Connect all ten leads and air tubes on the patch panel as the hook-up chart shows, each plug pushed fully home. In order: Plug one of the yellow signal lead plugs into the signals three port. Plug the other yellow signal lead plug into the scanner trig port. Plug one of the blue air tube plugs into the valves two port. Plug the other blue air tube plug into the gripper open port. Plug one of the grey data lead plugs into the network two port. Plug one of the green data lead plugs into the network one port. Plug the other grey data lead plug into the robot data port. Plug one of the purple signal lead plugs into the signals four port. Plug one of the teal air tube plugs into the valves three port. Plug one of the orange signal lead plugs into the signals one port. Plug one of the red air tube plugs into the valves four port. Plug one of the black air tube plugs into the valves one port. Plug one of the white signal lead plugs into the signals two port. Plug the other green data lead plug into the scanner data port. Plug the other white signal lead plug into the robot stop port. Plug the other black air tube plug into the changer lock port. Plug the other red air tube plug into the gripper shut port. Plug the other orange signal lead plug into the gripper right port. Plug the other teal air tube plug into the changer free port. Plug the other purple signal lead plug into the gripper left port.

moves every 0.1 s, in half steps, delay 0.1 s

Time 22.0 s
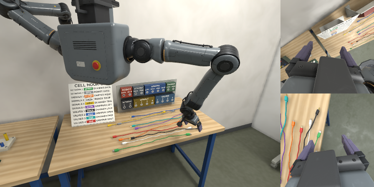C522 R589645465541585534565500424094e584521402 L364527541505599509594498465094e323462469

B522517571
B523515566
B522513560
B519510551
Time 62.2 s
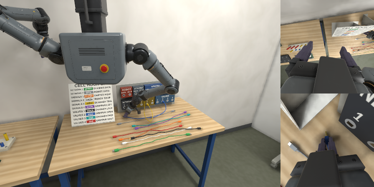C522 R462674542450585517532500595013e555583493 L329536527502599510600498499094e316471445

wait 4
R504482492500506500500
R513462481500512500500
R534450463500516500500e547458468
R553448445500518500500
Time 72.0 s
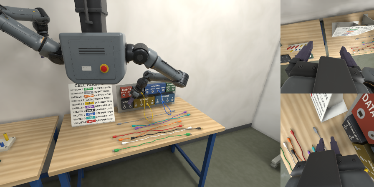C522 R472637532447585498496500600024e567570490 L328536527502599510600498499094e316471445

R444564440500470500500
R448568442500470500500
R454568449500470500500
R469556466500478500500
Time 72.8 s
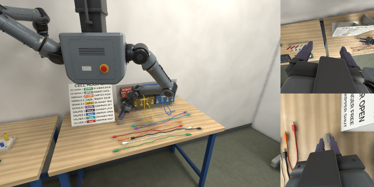C522 R455662513451585479461500592024e551588492 L328536527502599510600498499094e316471445

hold
hold
R503526500
R503552500502502499500
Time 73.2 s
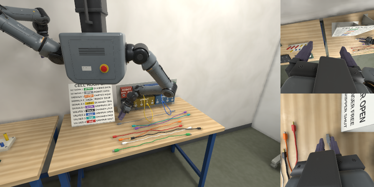C522 R454663513451585479461500592024e551588491 L328536527502599510600498499094e316471445

R499552498
R499538498
R501524502
R501512502
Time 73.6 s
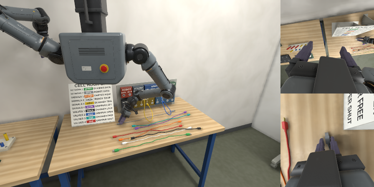C522 R454673513451585480461500592024e548590490 L328536527502599510600498499094e316471445

R500504500
hold
R500502500500500500477
hold
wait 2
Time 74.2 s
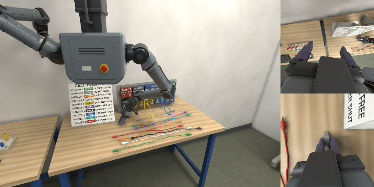C522 R455674513451585480461500592019e548590490 L328536527502599510600498499094e316471445

hold
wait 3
R506484495500506500500
R519464489500512500500
R546456477500518500500
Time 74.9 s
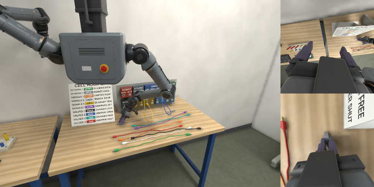C522 R455673513451585481463500593015e549590489 L328536527502599510600498499094e316471445

R565456466500522500500
R579462457498524501500
R583468456498524501500
R586474453501522502500
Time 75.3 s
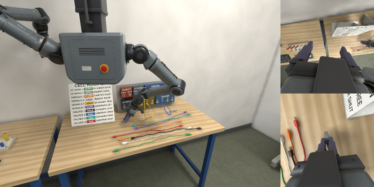C522 R468663506449585488478500598015e564577478 L328536527502599510600498499094e316471445

R586478453501522502500
R588482452500524500500
R588482452500526500500
R589484453500528500500
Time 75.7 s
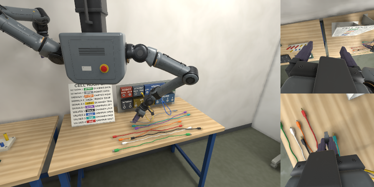C522 R488658496448585498496500600015e578553469 L328536527502599510600498499094e316471445

R587486457502530499500
R575488468502534499500
R560492484500536500500
R532496507500536500500
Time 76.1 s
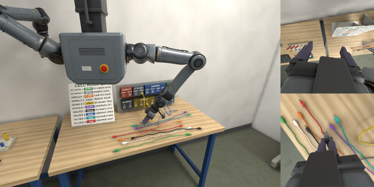C522 R506655487449585510519500598015e583532471 L329536527502599510600498499094e315471445

R505496527500536500500
R480498548500536500500
R467500563502536499500
R453500574502536499500
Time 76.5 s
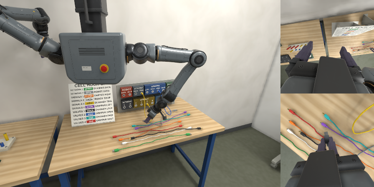C522 R509654492453585523546501589015e583531471 L329536527502599510600498499094e316471445

R444500579500536500500
R443500585500534500500
R443500588500534500500e477582491
R446500588500534500500
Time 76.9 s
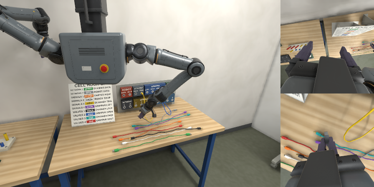C522 R497654509462585536568500573015e580545467 L328536527502599510600498499094e316471445

R449500591500532500500
R454502591500530500500
R460504595500530500500
R464506594500530500500
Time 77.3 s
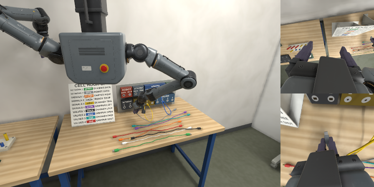C522 R486654529472585544584500554015e572565467 L328536527502599510600498499094e315470445

R467508588499528498500
R476508570500520500500
R483508548500514500500
R494506524
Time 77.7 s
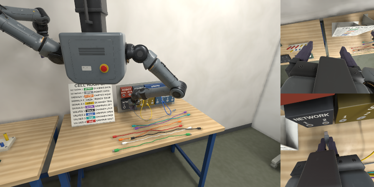C522 R478656548481585549593500536015e560582472 L328536527502599510600498499094e315470445

R498502510500502500500
hold
hold
hold
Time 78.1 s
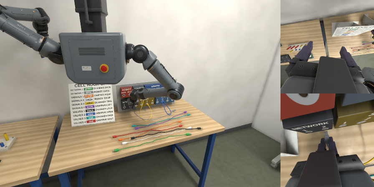C522 R478657552483585549594500533015e557584473 L328536527502599510600498499094e315470445

R497500505502502499500
R496500511
R496500514
R497500515
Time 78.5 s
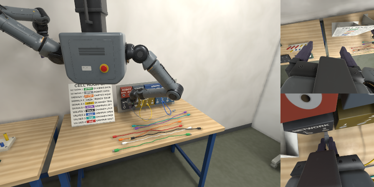C522 R477657553484585550595499532015e556585474 L328536527502599510600498499094e315471445

R496500511
R498500510
hold
hold
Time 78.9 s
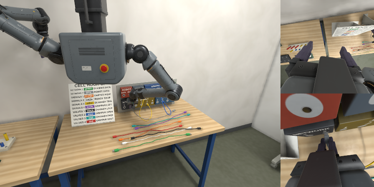C522 R476657555484585549595500532015e555586475 L329536527502599510600498499094e315471445

R498500513
R496500520
R494500524
R492500528
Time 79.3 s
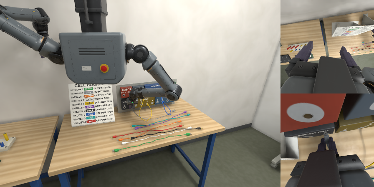C522 R476657556484586549595499532015e554587476 L329536527502599510600498499094e315470445

R492498525497502500500
R494498518494500500500
R496498520
R496498517
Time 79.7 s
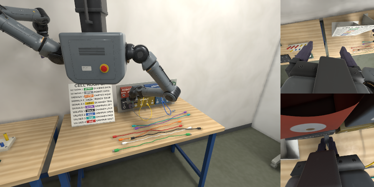C522 R476656557485588546595500532015e552589477 L329536527502599510600498499094e315471445

R500500506507502502500
R502500496508502504500e521482497
R503500495
hold
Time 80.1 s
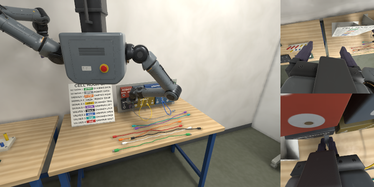C522 R476657557484586549595500532015e554587477 L328536527502599510600498500094e315471445

R503500495502500499500
hold
hold
R503498495499500498511
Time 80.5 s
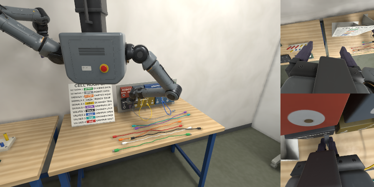C522 R476657557483585550595500532015e555587477 L328536527502599510600498500094e315471445

hold
hold
hold
hold
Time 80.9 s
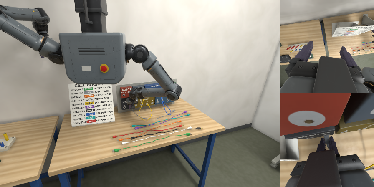C522 R476657557484585550595499532024e555587477 L328536527502599510600498499094e315471445

hold
R499498498
R504482489
R508466475500496500500
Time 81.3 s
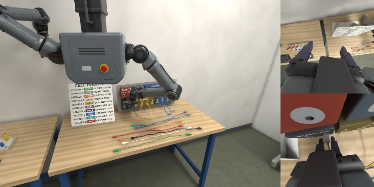C522 R476656556484585550595499532026e555587476 L328536527502599510600498499094e315471445

R504462452500484500500
R496470430498472501500
R488488418498464501500
R486504415500462500500
